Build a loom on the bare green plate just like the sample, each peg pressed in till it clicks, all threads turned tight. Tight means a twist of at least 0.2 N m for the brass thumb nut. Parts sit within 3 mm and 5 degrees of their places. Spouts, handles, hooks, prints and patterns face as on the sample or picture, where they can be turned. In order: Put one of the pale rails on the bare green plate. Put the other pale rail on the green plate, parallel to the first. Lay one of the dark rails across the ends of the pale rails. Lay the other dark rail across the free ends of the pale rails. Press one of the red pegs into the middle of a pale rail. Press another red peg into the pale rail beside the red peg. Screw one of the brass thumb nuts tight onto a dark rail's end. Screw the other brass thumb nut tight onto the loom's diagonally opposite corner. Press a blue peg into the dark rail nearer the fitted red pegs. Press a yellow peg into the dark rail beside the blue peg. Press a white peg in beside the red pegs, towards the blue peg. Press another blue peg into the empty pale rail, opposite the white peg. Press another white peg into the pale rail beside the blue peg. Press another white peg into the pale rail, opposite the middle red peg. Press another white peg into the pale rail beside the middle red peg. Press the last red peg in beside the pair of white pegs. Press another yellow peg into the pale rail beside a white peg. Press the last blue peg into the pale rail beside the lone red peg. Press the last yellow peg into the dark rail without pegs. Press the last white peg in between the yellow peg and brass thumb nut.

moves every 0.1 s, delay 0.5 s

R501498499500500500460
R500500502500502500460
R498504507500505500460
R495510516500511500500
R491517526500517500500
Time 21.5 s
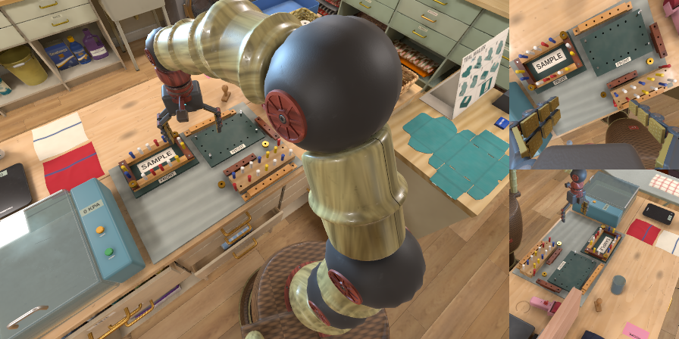C559 R454644368501600500597499523132e516535292

R488523535500523501460
R486528541501526501460
R485529543501528500460
R484528543501528500460
R484528544501529501460
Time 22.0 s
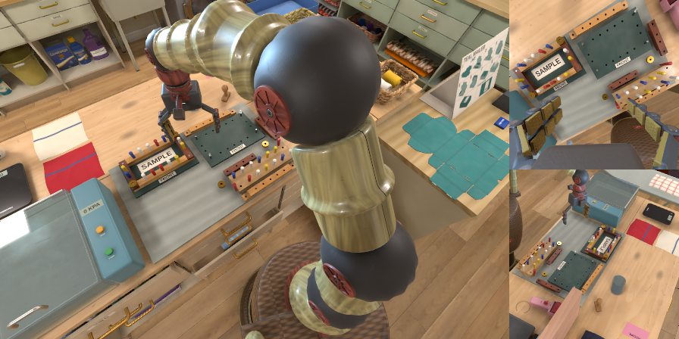C559 R451648374501600499600499509119e511538299

R484528544501529501460
R484529543501529501460
R484529543502528501500
R485528541502527501500
R487526537501525501500
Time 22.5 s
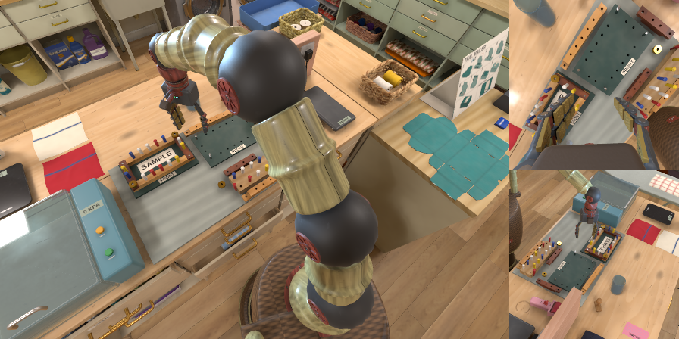C559 R443664395501600499592499461074e501553317

R490521527501519501500
R495516516501511501500
R499507506502505500500
R501501500
hold
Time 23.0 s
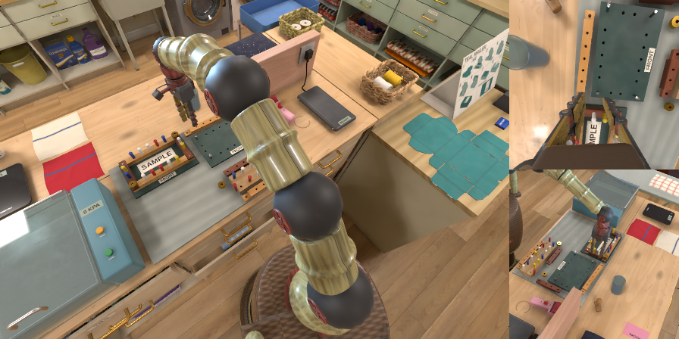C559 R435679416501600499564499423034e492574334

hold
R501499500
hold
hold
R502496499
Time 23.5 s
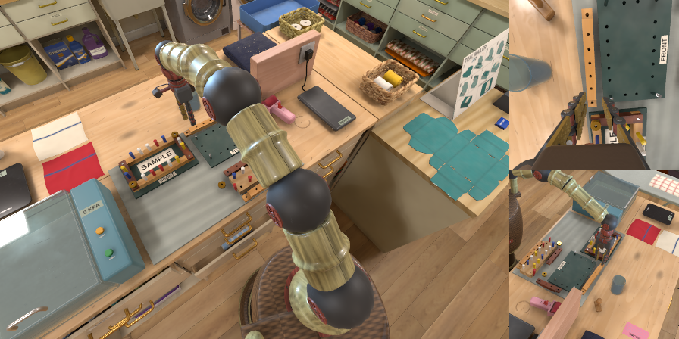C559 R434684421501600500555500417034e490579337

R502495498
hold
hold
R502499499
hold
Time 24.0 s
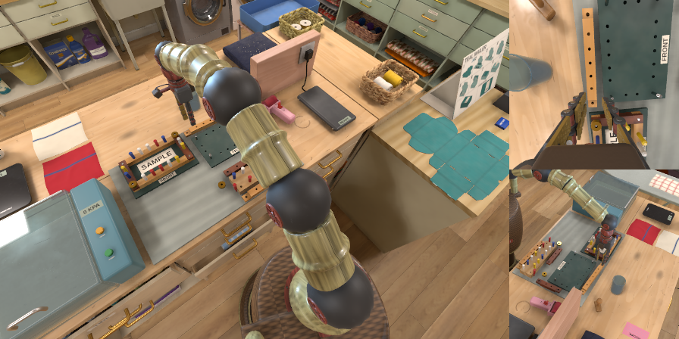C559 R434684421501600500555500417034e490580337

R502499499
R502504500
R502511501
R503522504500500501500
R503529505
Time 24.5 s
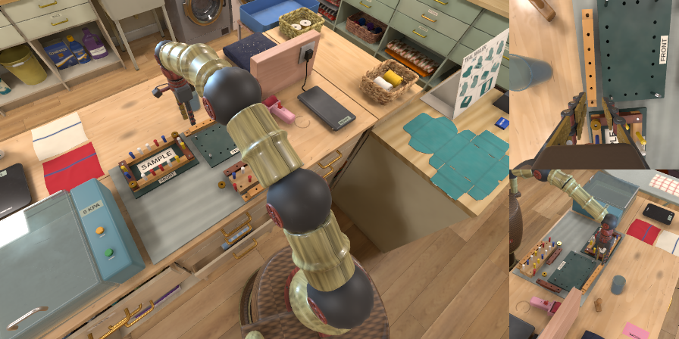C559 R434684421501600500555500417034e490579337

R503528504
R502521502500500500482
R502514500
R502511498
R502505499
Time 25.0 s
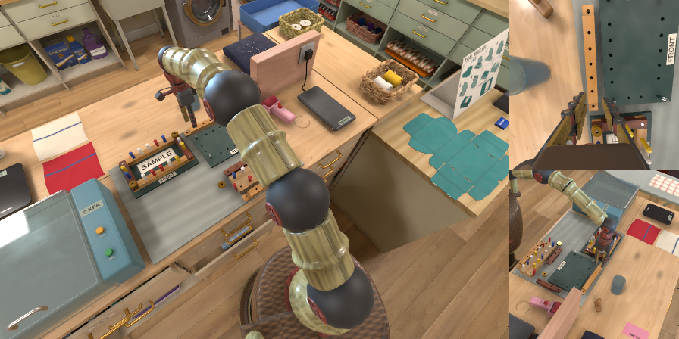C559 R434692422500600500555500417034e489584340

hold
hold
hold
R501492499
R501485498
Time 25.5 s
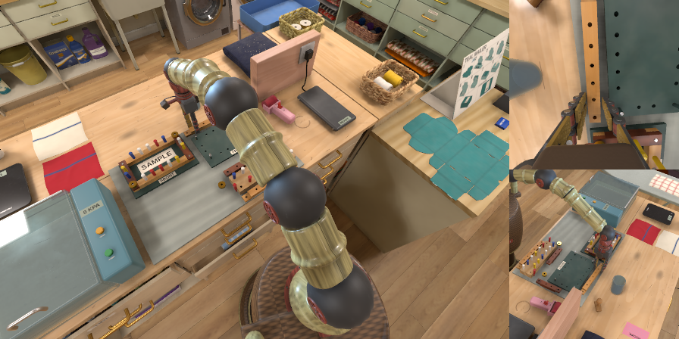C559 R435700423500600500555500417028e488588342

R502472498
R505464495500499500500
R513467486
R522479475500499500500
R531490465500499500500
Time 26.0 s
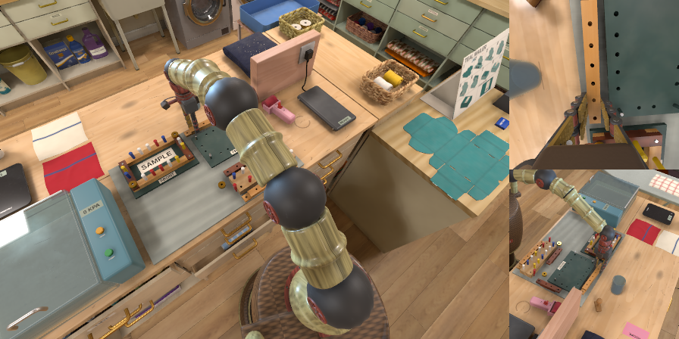C559 R435698423500600500555500417025e489587341

R536494461
R539498457500499499500
R538499457499499499500
R536499460499499499500
R532499465499499499500
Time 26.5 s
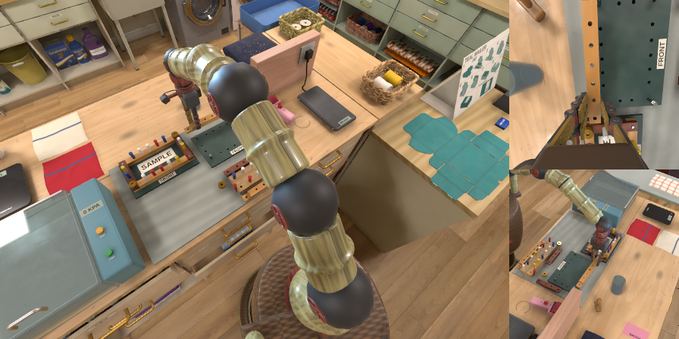C559 R442687414499600500556501417025e495572333

R523501475
R514503484
R506502494
hold
R501498499
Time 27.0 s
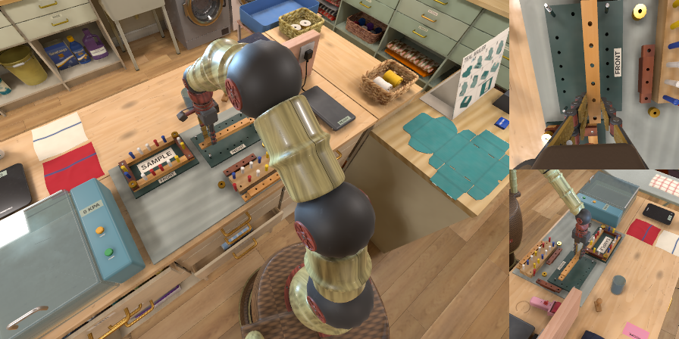C559 R460687395499600500558501418025e505556321

hold
hold
hold
R501499499
R501501499500499500500
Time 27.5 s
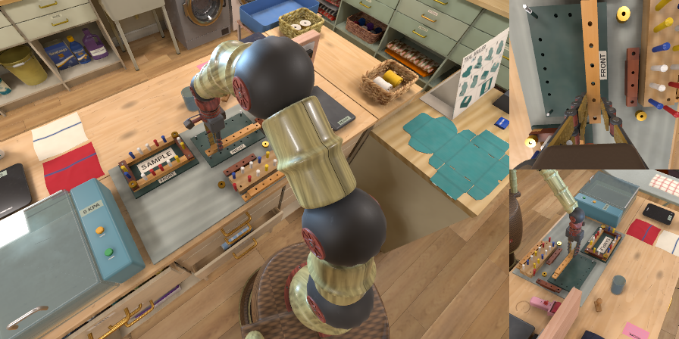C559 R463688391500600500558500419025e507555319

R501503499
R502505499
hold
R502500499
hold
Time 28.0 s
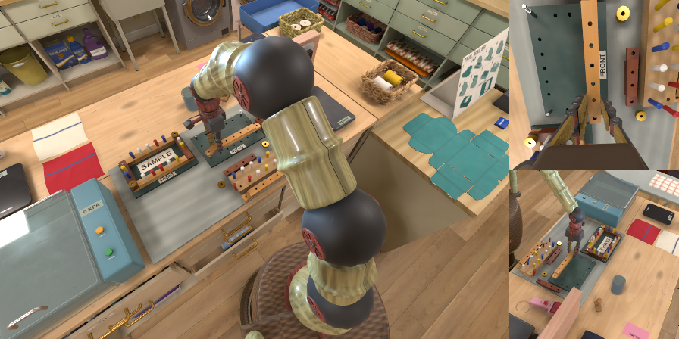C559 R463689391500600500558500419025e506555319

hold
R501501499
R501505499
R501507499
R501506499
hold
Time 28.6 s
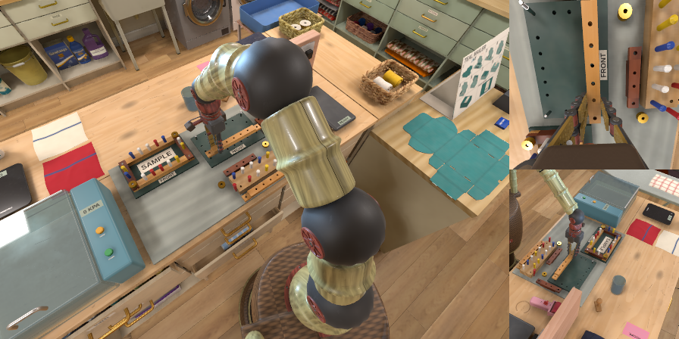C559 R463691391500600500559500419025e506555320

hold
R500500500
R499500500501501499500
R500501500
R501500500
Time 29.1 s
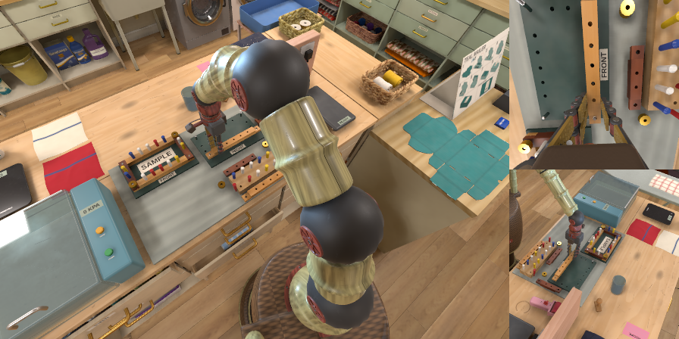C559 R463693391499600499559500419025e505557321

hold
hold
R502501499
R503504498500499500500
R503506498
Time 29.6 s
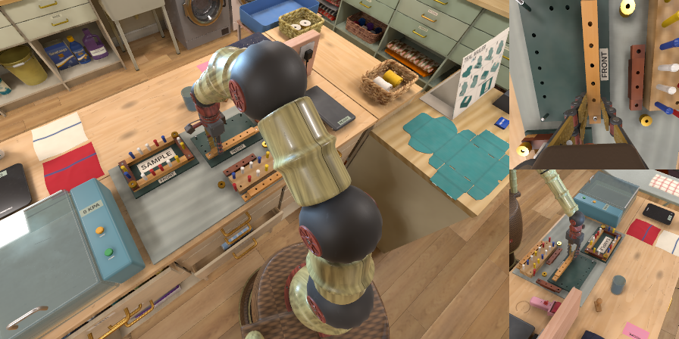C559 R463694391500600500558500419025e505557321

R502506498
R502505498
R502503498500500500500
R502501498
hold
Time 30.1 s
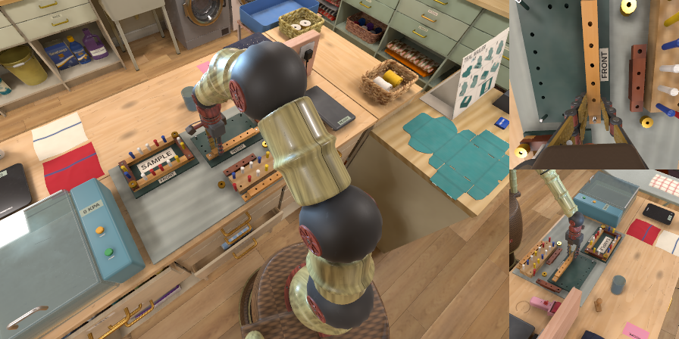C559 R463696391500600500559500419025e505558322

hold
R501498499500500500500
hold
hold
hold
R501498499500500500513
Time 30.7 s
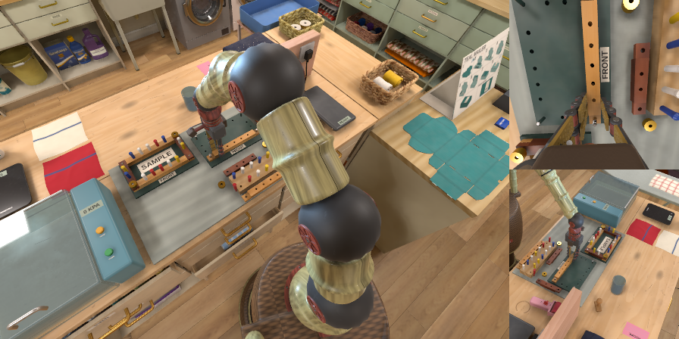C559 R463698391500600500559500419025e504559322

hold
hold
hold
hold
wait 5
R502493499
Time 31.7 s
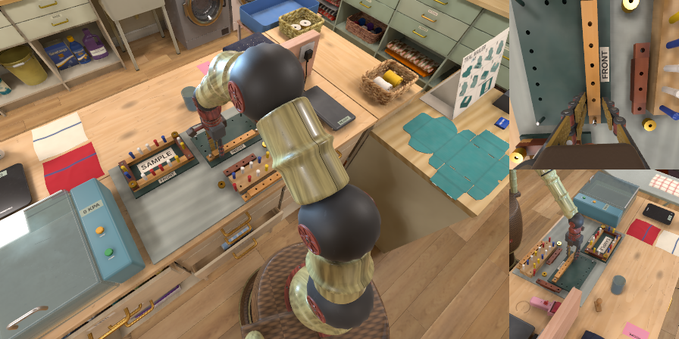C559 R463698391500600500559500419038e504559322

R502486498
R502473497
R503465495
R506467486
R511477475500499500469
R516489461
R519495453
R521499447
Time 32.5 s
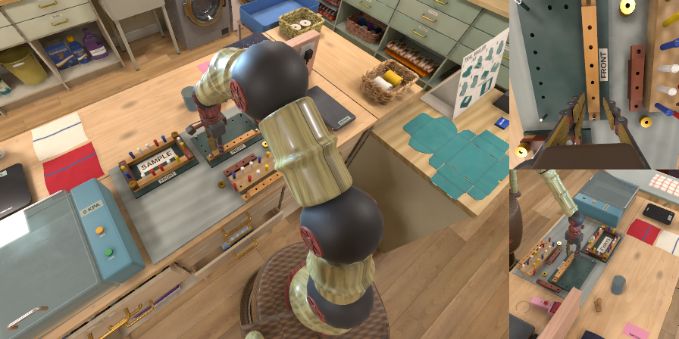C559 R463691390500600500559500419038e507554318

R522499447499500500500
R522499447
R521499448
R521498448
R521499448
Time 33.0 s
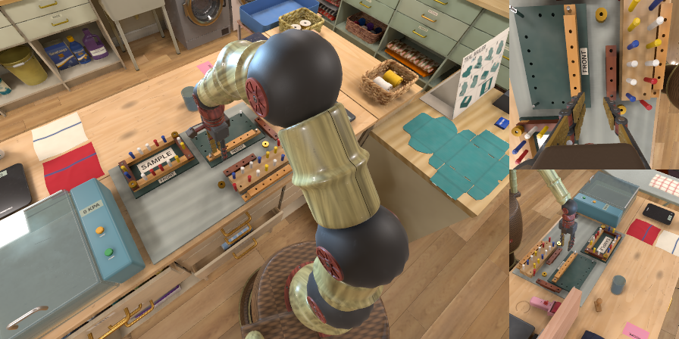C559 R470684374500600501559501419038e514544304

R519504454
R516512462
R510524476
R505532489
R502529496
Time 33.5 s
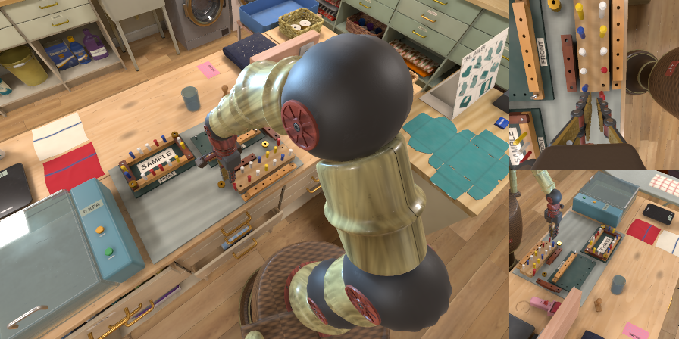C559 R480683348500600501559501419005e523536287

R501518499
R501507499
hold
hold
hold
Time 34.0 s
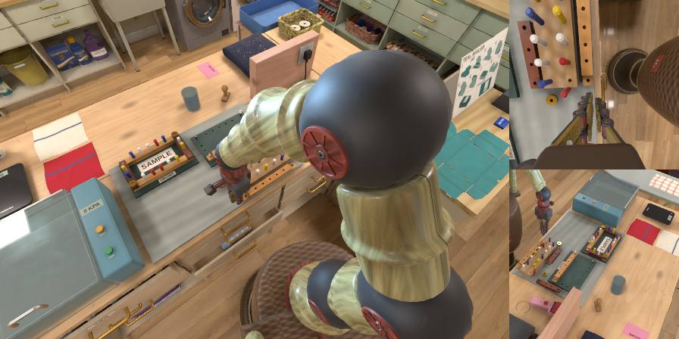C559 R485694335500600500559500419005e520539289

hold
hold
R501504500
R502508501
R506509504
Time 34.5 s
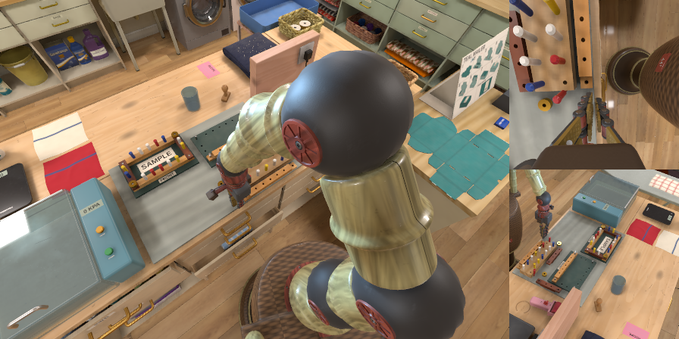C559 R485698334500600500559500419005e519540290

R511505508
R516502510
R518499511
R518498511
R517498512
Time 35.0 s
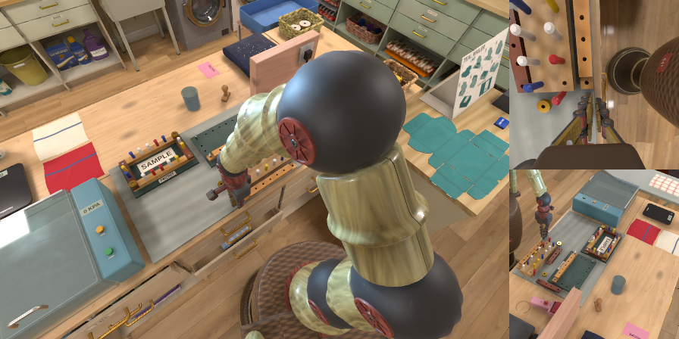C559 R485700335500600500559500419005e518541292

R517499511
R517499511
R518499511
R518498512
R517498512
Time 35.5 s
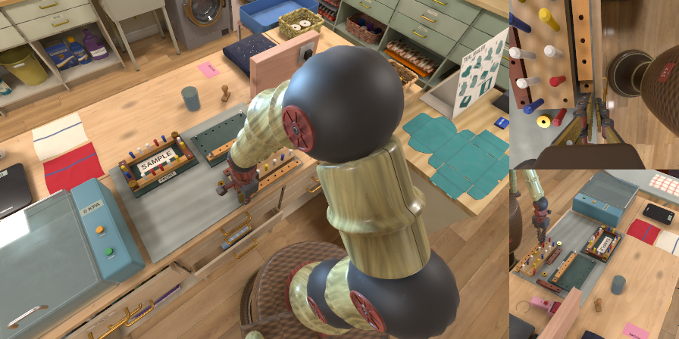C559 R492701340499600500559500419005e521542295

R517498511
R515499509
R512499507
R508499504
hold
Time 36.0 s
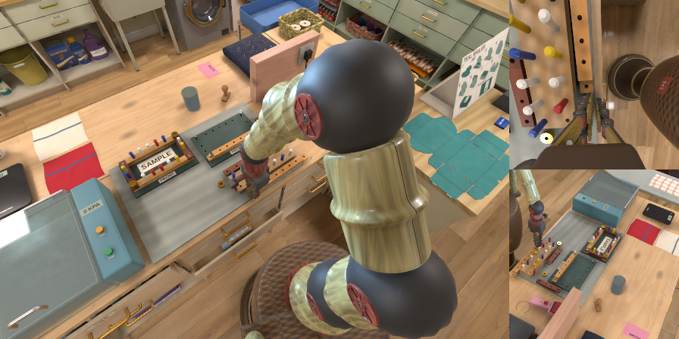C559 R501701346499600500559500419005e525542298

hold
hold
hold
R501493499
R501485499
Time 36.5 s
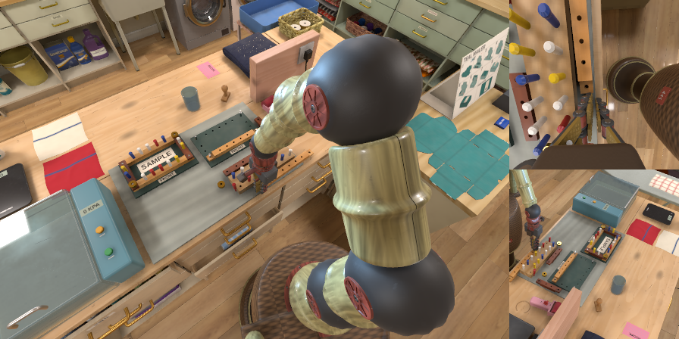C559 R506702350500600500559500419005e527543300

R501472500
R502464500
R506461504
R512467508500500500537
R524479518
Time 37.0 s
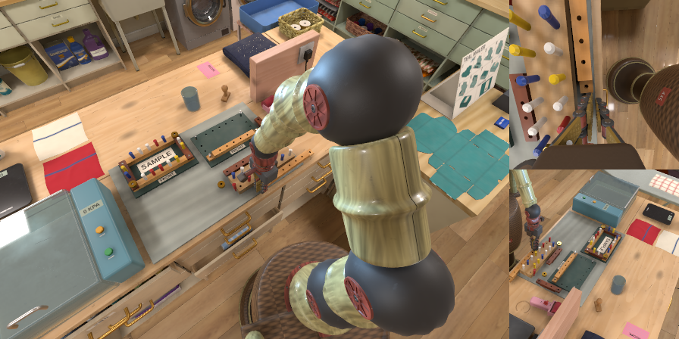C559 R506700350500600500559500419005e527541297

R534491527
R541498533
R543499534
R544499534
R544498534
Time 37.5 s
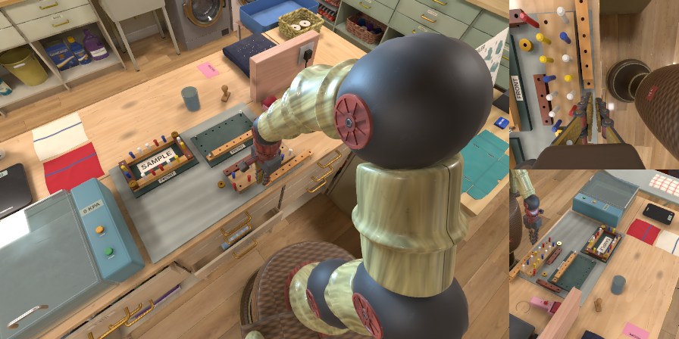C559 R509684353500600501559501419005e533535289

R544499534
R544499534
R541502532
R537506528
R526517520
